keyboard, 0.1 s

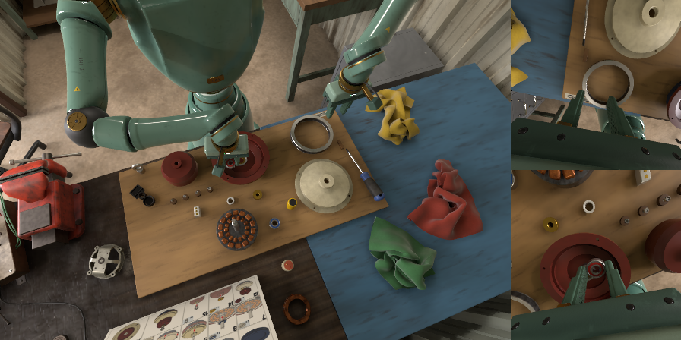R -74 695 311, 0 100 0, -100 0 -7, 30. L 245 638 451, 0 100 0, -94 0 -34, 37. Base. Camera 801, 0 93 38, 100 0 0

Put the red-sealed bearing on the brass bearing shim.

R> d7 f10 w10 x30
